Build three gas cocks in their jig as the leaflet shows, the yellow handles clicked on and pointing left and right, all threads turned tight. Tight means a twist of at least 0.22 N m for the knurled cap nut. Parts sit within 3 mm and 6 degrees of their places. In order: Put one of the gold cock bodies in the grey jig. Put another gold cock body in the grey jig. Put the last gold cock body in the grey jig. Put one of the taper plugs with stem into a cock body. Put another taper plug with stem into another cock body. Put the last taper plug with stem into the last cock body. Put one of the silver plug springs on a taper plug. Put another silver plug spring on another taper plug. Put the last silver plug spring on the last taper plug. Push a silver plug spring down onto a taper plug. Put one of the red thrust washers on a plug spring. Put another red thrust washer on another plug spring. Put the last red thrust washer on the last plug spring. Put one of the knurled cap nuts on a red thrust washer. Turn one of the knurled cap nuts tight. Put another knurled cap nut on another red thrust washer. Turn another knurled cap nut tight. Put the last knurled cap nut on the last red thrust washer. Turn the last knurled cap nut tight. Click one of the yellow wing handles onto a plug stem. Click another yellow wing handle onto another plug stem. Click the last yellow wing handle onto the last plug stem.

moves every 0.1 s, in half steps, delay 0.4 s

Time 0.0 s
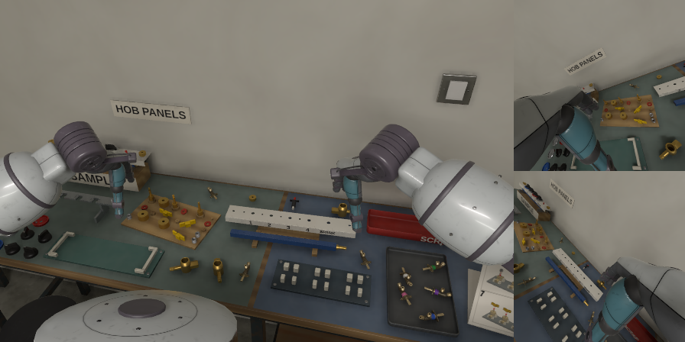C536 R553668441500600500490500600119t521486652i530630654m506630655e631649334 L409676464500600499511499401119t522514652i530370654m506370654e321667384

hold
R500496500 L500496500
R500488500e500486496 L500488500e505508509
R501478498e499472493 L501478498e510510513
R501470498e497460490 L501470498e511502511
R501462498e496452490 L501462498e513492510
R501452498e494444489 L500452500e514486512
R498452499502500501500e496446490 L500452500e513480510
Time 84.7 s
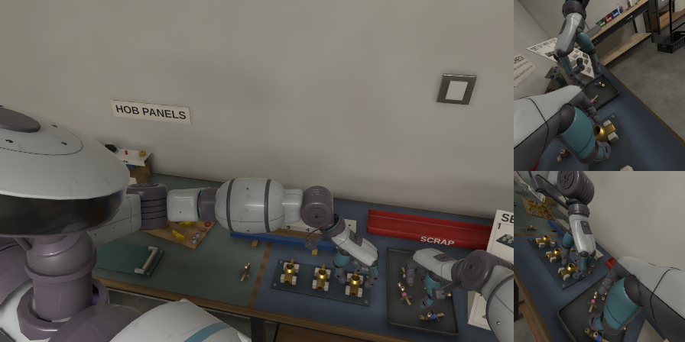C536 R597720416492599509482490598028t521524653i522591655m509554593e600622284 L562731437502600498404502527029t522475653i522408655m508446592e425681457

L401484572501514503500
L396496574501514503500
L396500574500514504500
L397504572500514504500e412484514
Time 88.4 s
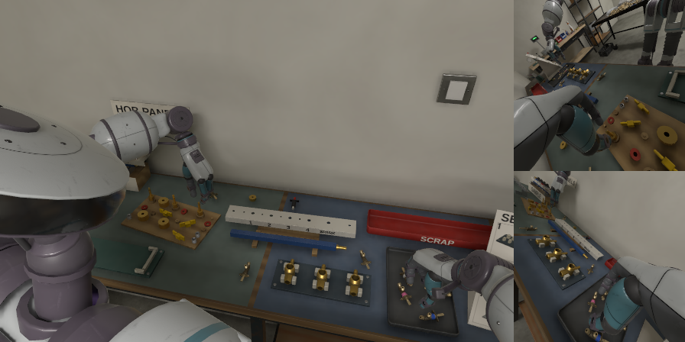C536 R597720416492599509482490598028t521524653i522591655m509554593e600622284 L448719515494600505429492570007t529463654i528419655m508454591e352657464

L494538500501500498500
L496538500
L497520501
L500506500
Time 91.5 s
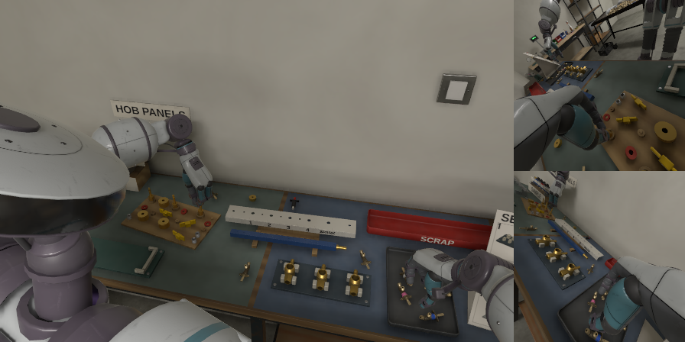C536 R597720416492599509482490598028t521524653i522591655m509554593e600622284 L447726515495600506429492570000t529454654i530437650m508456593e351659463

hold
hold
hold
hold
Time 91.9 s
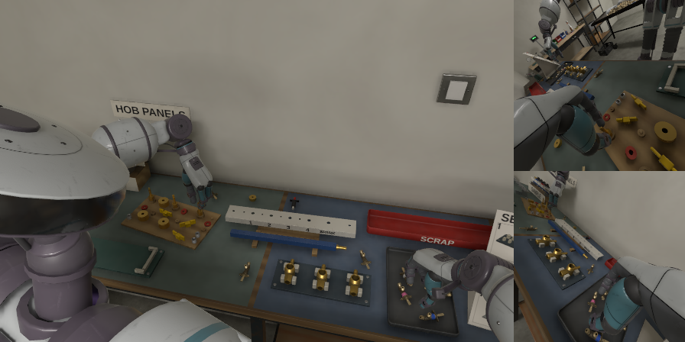C536 R597720416492599509482490598028t521524653i522591655m509554593e600622284 L447726515495600506429492570003t530462654i530424654m508456593e351659463

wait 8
L501498498499500502500
hold
hold
L500500500
hold
hold
Lt500490499i500511496
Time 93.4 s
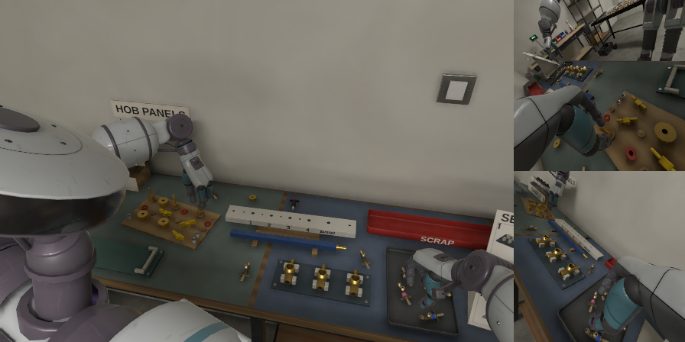C536 R597720416492599509482490598028t521524653i522591655m509554593e600622284 L447725515494600505429492570004t529463654i530423655m508456593e351659463

hold
Lt500490499i500511496
Lt500492499i499510495
Lt500490498i499510495
Lt500489498i500510496
Lt502488497
Lt502486496
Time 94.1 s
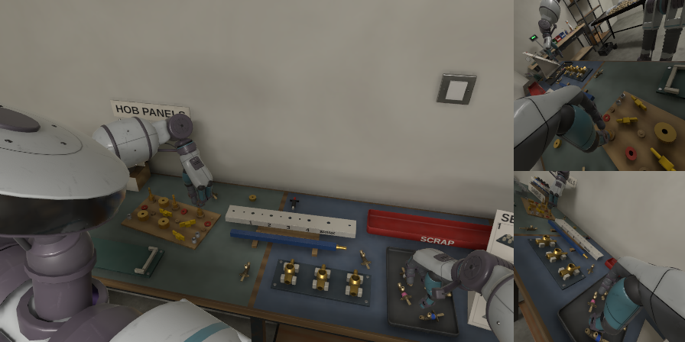C536 R597720416492599509482490598028t521524653i522591655m509554593e600622284 L447725515494600505429492570000t530454653i530432651m508456593e351659463

Lt503483494
Lt503481493
hold
hold
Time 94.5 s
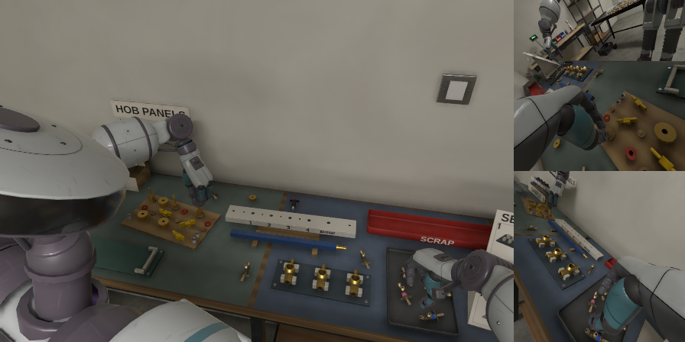C536 R597720416492599509482490598028t521524653i522591655m509554593e600622284 L447725515494600505429492570000t529453654i531434651m508456593e351659463

L500496500
L500488500
L500466500
L503440499e491472505
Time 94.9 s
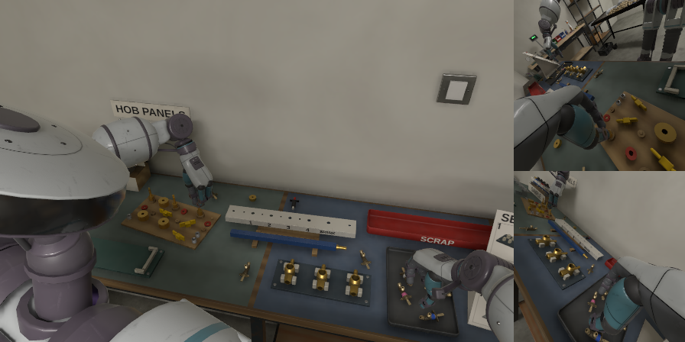C536 R597720416492599509482490598028t521524653i522591655m509554593e600622284 L447725515494600505429492570000t530451653i531432651m508456593e351659463

L514412486500492500500
L529400471500478500500
L553428444500460500500
L576466421500444500500
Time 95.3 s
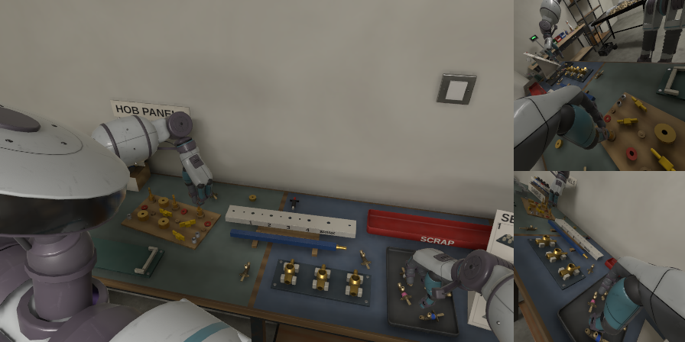C536 R597720417492599509482490598028t521524653i522591655m509554593e600622284 L447722515494600505429492570000t530450653i531432651m508456593e351658464

L587494408498436499500e480500492
L592496408499434497500e487498495
L588498411500436496500
L586500412502438496500
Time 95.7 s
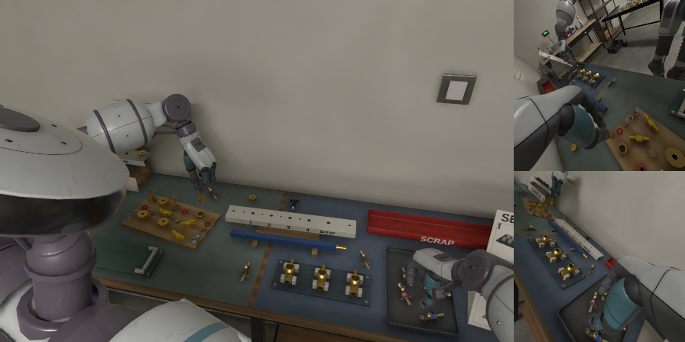C536 R597720417492599509482490598028t521524653i522591655m509554593e600622284 L454704509493600505419491558000t530450653i531432651m508456593e347652464

L586502412502438496500e534546501
L588500411502438496500e558582496
L589504409499436497500e579586498
L591500410501434498500
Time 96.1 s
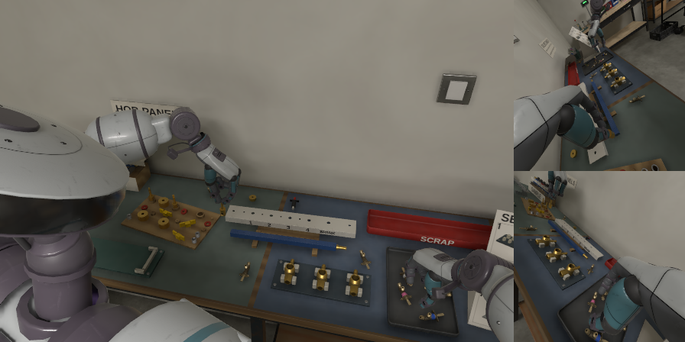C536 R597720417492599509482490598028t521524653i522591655m509554593e600622284 L472703490491600501402491516000t531450653i531432652m508456593e346652463

L592502408503432499500
L592510408503434499500
L574524425501448498500
L549538449502466501500
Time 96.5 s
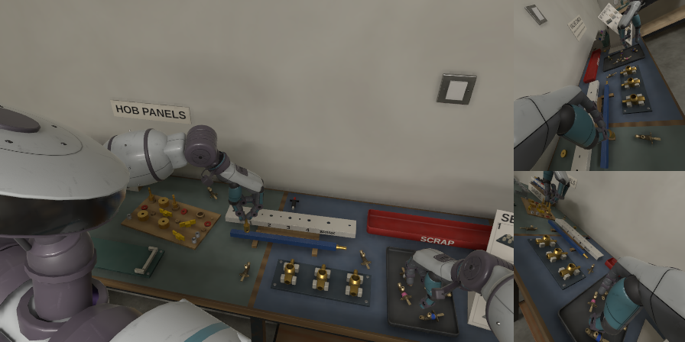C536 R597720416492599509482490598028t521524653i522591655m509554593e600622284 L490704472492600497404491472000t531450653i531432652m508456593e357665463

L523540475502482501500
L508528490500492500500
L501516498
hold
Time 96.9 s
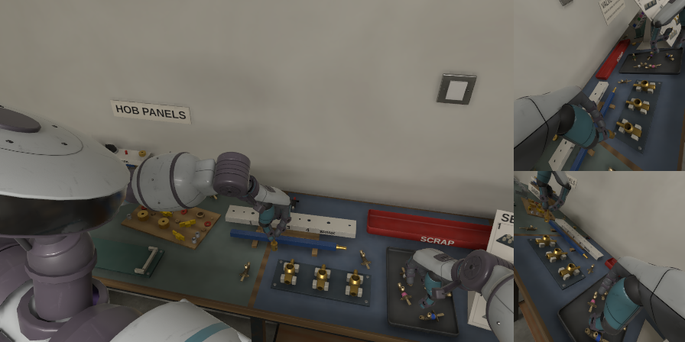C536 R597720416492599509482490598028t521524653i522591655m509554593e600622284 L508706454495600494426492434000t531450653i531432652m508456593e381678463

L501504498
hold
hold
hold
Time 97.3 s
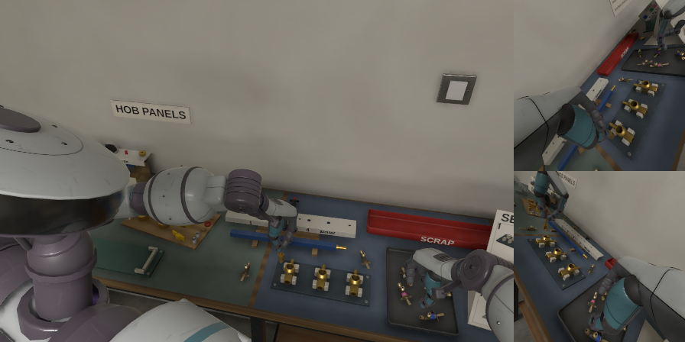C536 R597720417492599509482490598028t521524653i522591655m509554593e600622284 L510712451495600494432492427000t531450653i531432652m508456593e386682461

L505500498500484500500e518502499
L513504495500468500500
L522506489500450500500
L522510488500440500500
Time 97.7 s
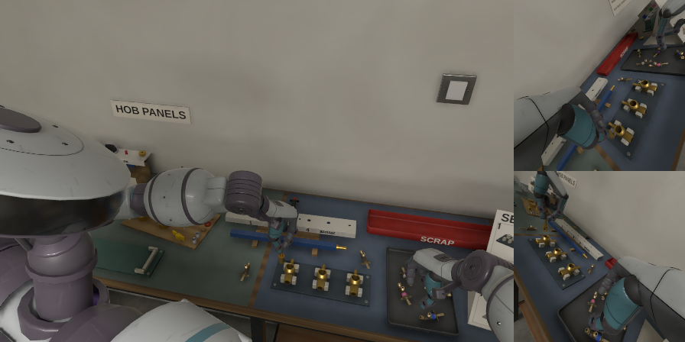C536 R597720416492599509482490598028t521524653i522591655m509554593e600622284 L511712451495600494432492427000t531450653i531432652m508456593e386683461

L520508489502448501500
L514506493502464501500e551516486
L508506497502480501500
hold
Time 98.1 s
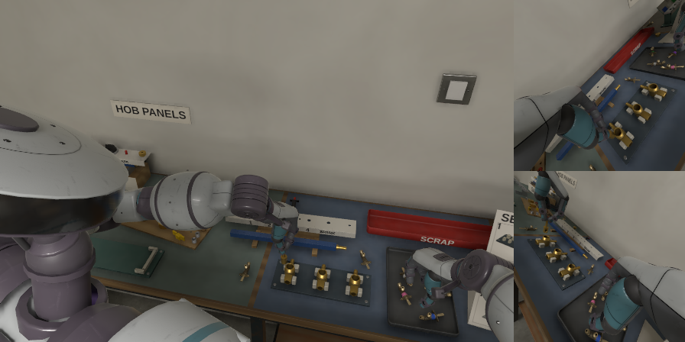C536 R597720417492599509482490598028t521524653i522591655m509554593e600622284 L513713450496600493448492415000t531450653i531432652m508456593e393686459

hold
L500500500
hold
hold
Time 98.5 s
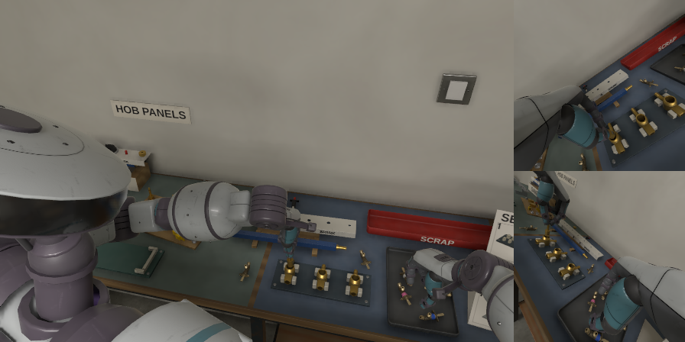C536 R597720416492599509482490598028t521524653i522591655m509554593e600622284 L516715448498600492474492404000t531450653i531432652m508456593e403690456

hold
hold
hold
L500502500
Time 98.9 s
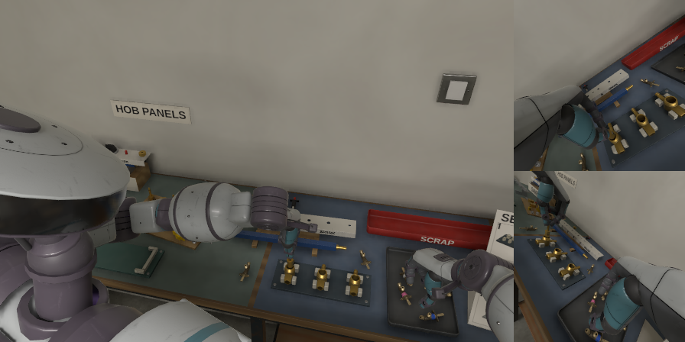C536 R597720416492599509482490598028t521524653i522591655m509554593e600622284 L516715448498600493474492404000t531450653i531432652m508456593e404690456

L500506500
L500510500
L500512500
L500512500
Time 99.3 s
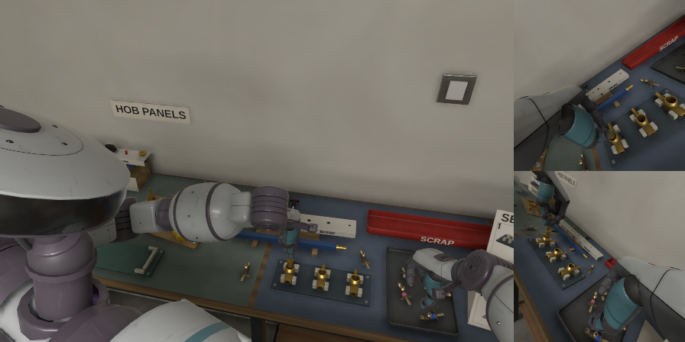C536 R597720416492599509482490598028t521524653i522591655m509554593e600622284 L516715448498600493474492404000t531450653i531432652m508456593e404690456

L498512499
L500512500
L500512500
L500512500
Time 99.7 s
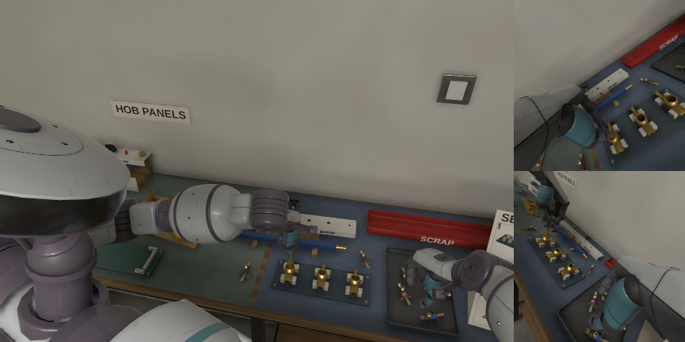C536 R597720416492599509482490598028t521524653i522591655m509554593e600622284 L516717448498600493474492404000t531450653i531432652m508456593e404691455

L500512500
L500510500
L500510500
L500512500
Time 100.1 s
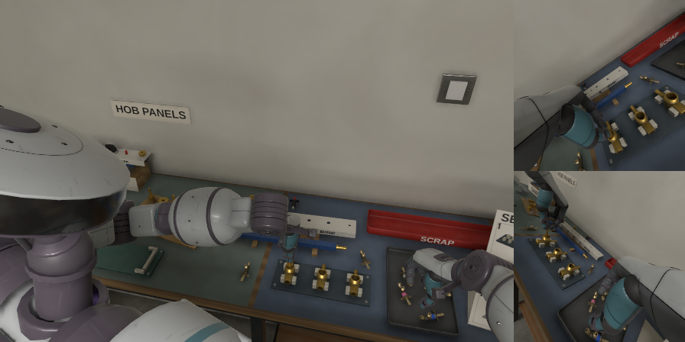C536 R597720416492599509482490598028t521524653i522591655m509554593e600622284 L516719448498600493474492404000t531450653i531432652m508456593e403692454

L500512500
L500512500
L500512500
L500512500
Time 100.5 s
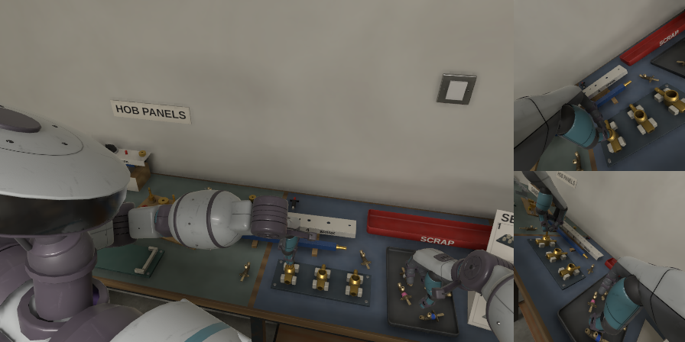C536 R597720416492599509482490598028t521524653i522591655m509554593e600622284 L516722448498600493474492404000t531450653i531432652m508456593e402693454

L500508500
L500500500
hold
L500500500
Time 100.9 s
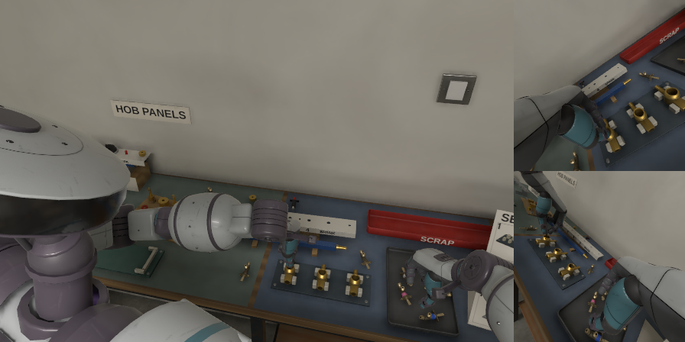C536 R597720416492599509482490598028t521524653i522591655m509554593e600622284 L516724449498600493474492404000t531450653i531432652m508456593e401694453

hold
hold
hold
Lt499509500i500495500
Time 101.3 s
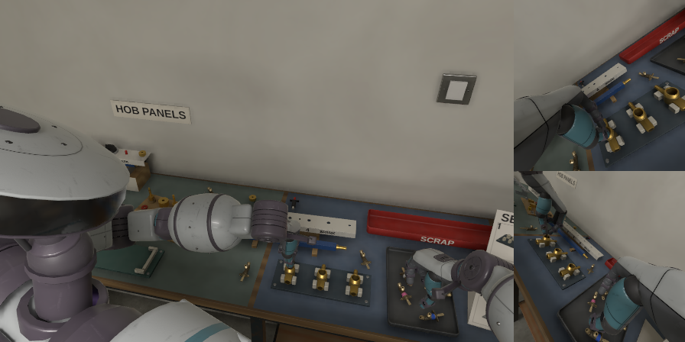C536 R597720416492599509482490598028t521524653i522591655m509554593e600622284 L516725448498600493474492404000t531450653i531432652m508456593e401694453

Lt500507500
Lt500506499i499495500
Lt499510500i499495500
Lt498507501i500494501
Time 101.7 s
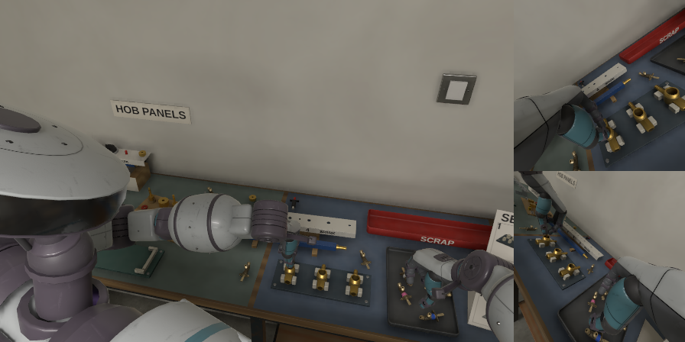C536 R597720416492599509482490598028t521524653i522591655m509554593e600622284 L516724448498600493474492404000t531450653i531432652m508456593e401694453

Lt497505501i500496502
Li500501501
Li499502501
Li499501501
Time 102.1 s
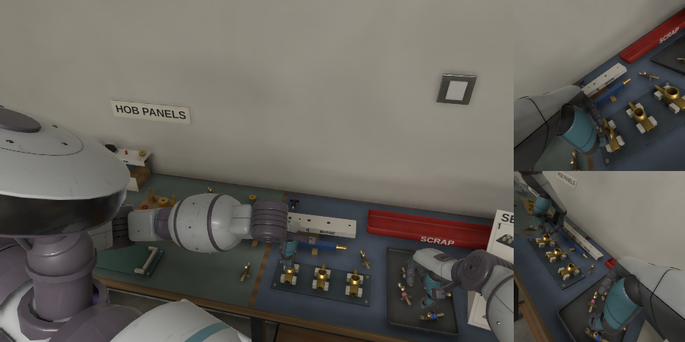C536 R597720416492599509482490598028t521524653i522591655m509554593e600622284 L516725448498600493474492404000t530460653i530425651m508456593e401694453

Lt499500500
Li500499501
hold
L500496500
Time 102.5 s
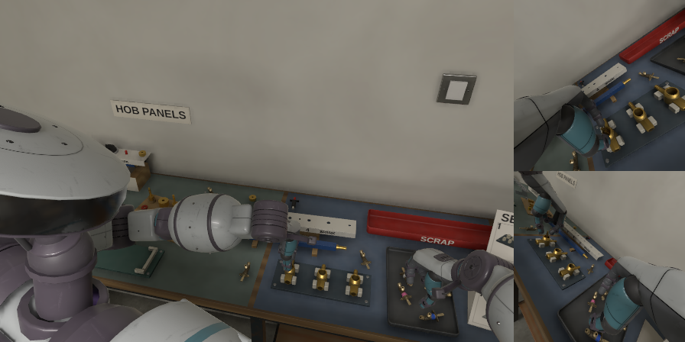C536 R597720416492599509482490598028t521524653i522591655m509554593e600622284 L516725448498600493474492404003t528463653i530424653m508456593e401694453

L497474503
L487450510
L460442529
L432452550499502502500e430466528
L410472567e399464525
L402488575500504500500e383466517
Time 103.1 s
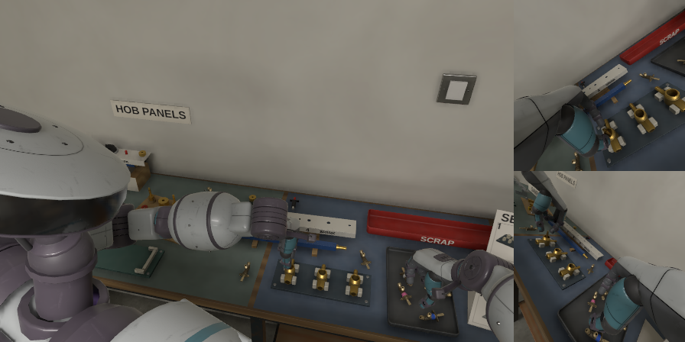C536 R597720416492599509482490598028t521524653i522591655m509554593e600622284 L516721449498600493474493404003t527463653i530423654m508456593e402694453

L401500574500504500500e376468507
L403500573500504500500e376464501
L403500573500504500500e379458496
L401500572500504500500e383454491
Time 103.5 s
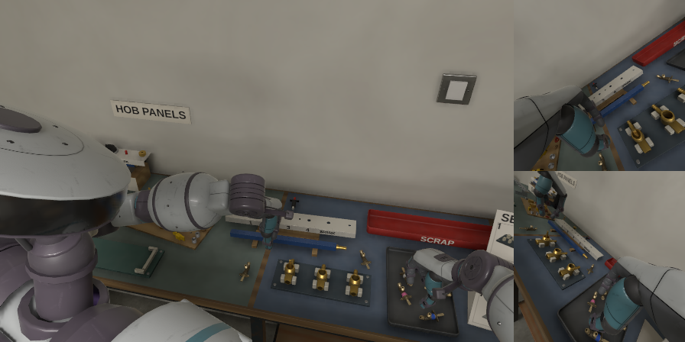C536 R597720416492599509482490598028t521524653i522591655m509554593e600622284 L501713459498600493473492404003t527463653i530423654m508456593e389687458

L401502572499504502500e387450486
L402500575500504500500e391446481
L402500575500504500500e394442478
L401502572498504499500
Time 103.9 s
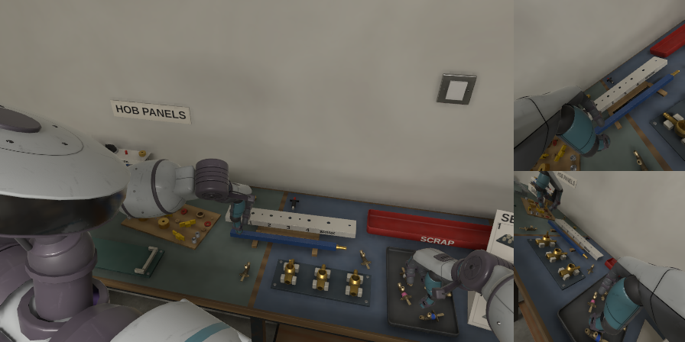C536 R597720416492599509482490598028t521524653i522591655m509554593e600622284 L481712474498600493470493405003t527463653i530423654m508456593e364680458

L401498572500504500500
L401500574500504500500
L403502573500504500500
L402502575500504500500
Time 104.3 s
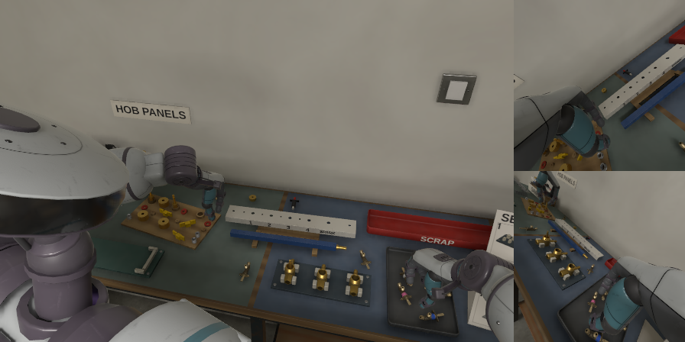C536 R597720416492599509482490598028t521524653i522591655m509554593e600622284 L460713489497600493467492406003t527463653i530423654m508456593e341669455

L401500572500504500500
L401500572
L401500572500504500500
L401502572500504500500
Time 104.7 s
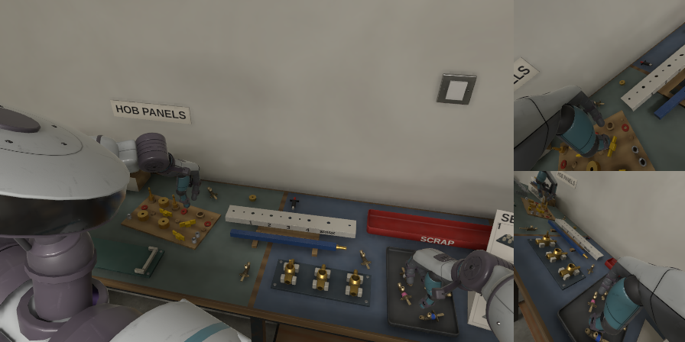C536 R597720416492599509482490598028t521524653i522591655m509554593e600622284 L439712504497600493464492407003t527463653i530423654m508456593e323657449

L401502572500504500500
L407506570500504500500
L425518556
L450530538
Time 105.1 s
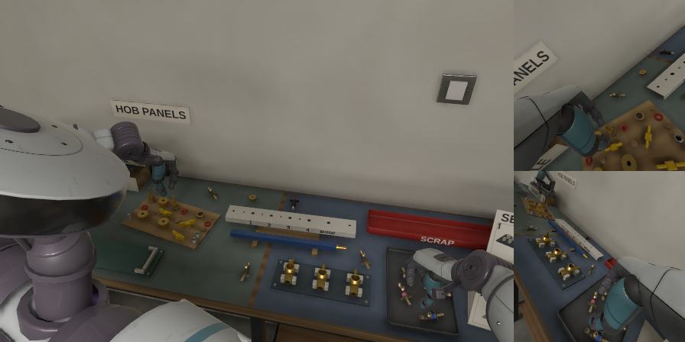C536 R597720416492599509482490598028t521524653i522591655m509554593e600622284 L419712519496600492461491408003t527463653i530423654m508456593e312645443

L475530518e498494499
L491518507
L499506502502500501500
hold
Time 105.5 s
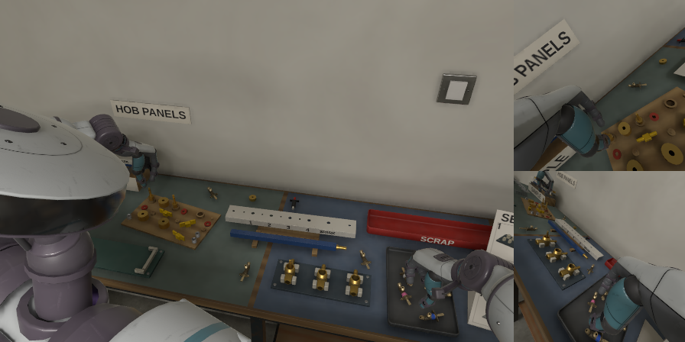C536 R597720416492599509482490598028t521524653i522591655m509554593e600622284 L401715532496600492459491409003t527463653i530423654m508456593e307638439

L500500500
hold
L500502500
L503512499501502498500
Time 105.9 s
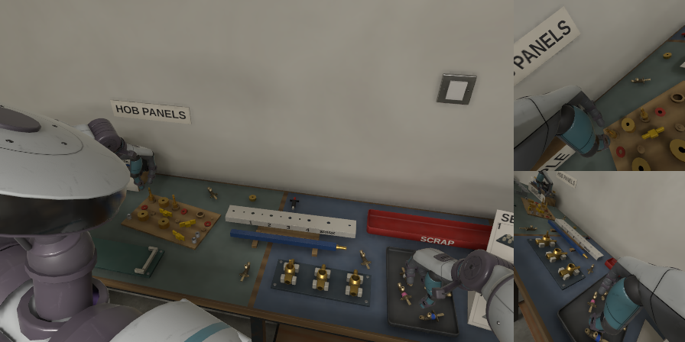C536 R597720416492599509482490598028t521524653i522591655m509554593e600622284 L399718534496600492459492409003t527463653i530423654m508456593e307637439

L505524498
L505530498
L504528500
L502520501
L500512500
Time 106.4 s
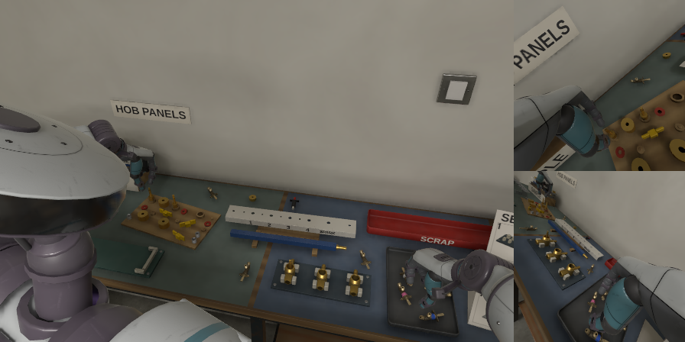C536 R597720416492599509482490598028t521524653i522591655m509554593e600622284 L399720534497600493458492410003t527463653i530423654m508456593e307638439

L500504500
L501502498
hold
hold
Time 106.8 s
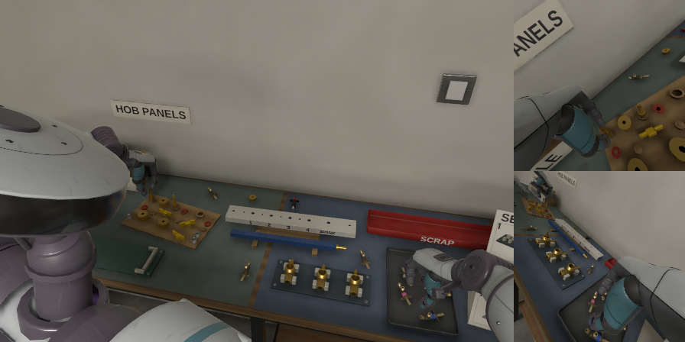C536 R597720417492599509482490598028t521524653i522591655m509554593e600622284 L400725534497600493458492410003t527463653i530423654m508456593e308640439

Lt502493501i500505500
Lt502491500i500511496
Lt502490499i500511496
Lt502490498i500511496
Lt502492498i500510495
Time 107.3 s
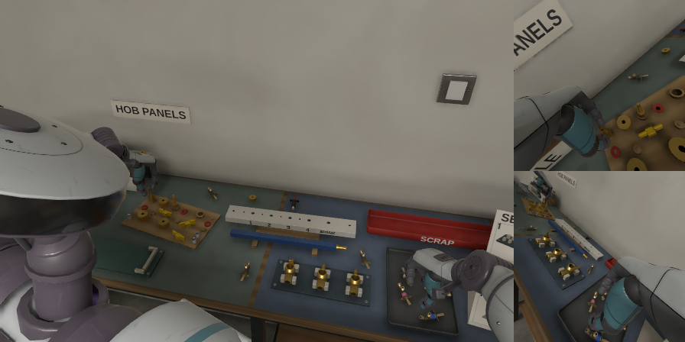C536 R597720416492599509482490598028t521524653i522591655m509554593e600622284 L400725533497600493458492410003t527463653i530423654m508456593e308640440

Lt502487497i500510495
Lt502485496i499510495
Lt503483495i499510495
Lt501490497i499510495
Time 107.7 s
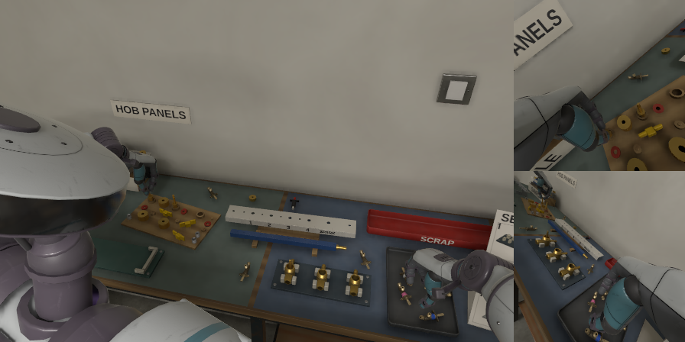C536 R597720416492599509482490598028t521524653i522591655m509554593e600622284 L400725533497600493458492410000t529454653i530433651m508456593e308640440

Lt501496498
Lt500497499
Lt500497499
Lt498503500i499503500
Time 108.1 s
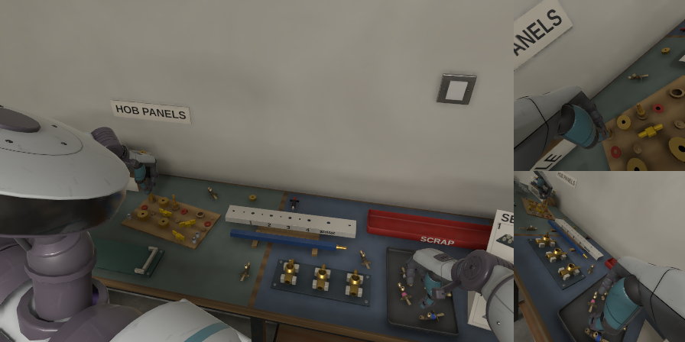C536 R597720416492599509482490598028t521524653i522591655m509554593e600622284 L400725533497600493458492410000t530450653i530437649m508456593e308640440

Lt501507500i500489504
Lt501507499i500489504
Lt501506500i500489504
Li500491503
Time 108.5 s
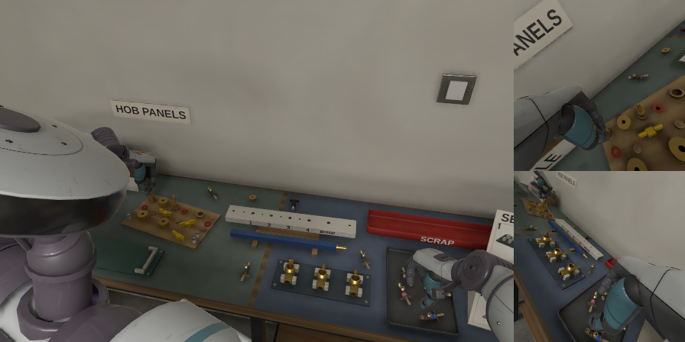C536 R597720416492599509482490598028t521524653i522591655m509554593e600622284 L400725533497600493458492410000t529454654i530439648m508456593e308640440

hold
hold
hold
hold
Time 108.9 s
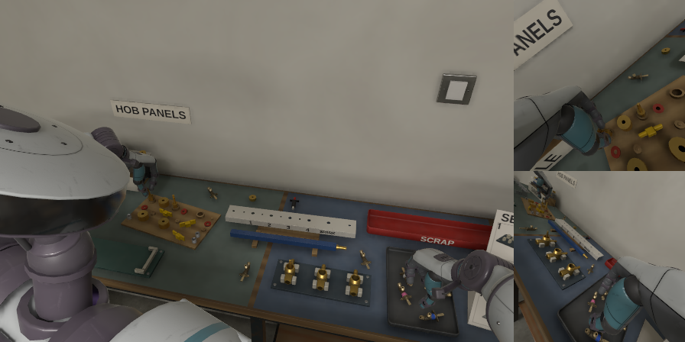C536 R597720416492599509482490598028t521524653i522591655m509554593e600622284 L400725533497600493458492410000t529462654i530428653m508456593e308640440

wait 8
L498500504
L498500506
hold
L501500503
hold
